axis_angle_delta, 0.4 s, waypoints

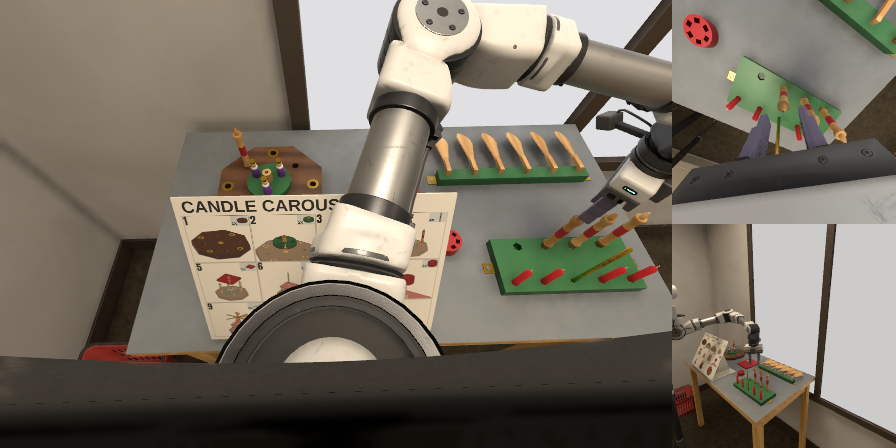R 529 -467 176, 1 0 -100, 67 -74 1, 40. Base. Head -2 60. Camera 237 -2 653, 50 -2 -87, -3 -100 0

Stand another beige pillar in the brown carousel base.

position: 0.3 0.1 -6.8
base: 0.0 0.0 0.0
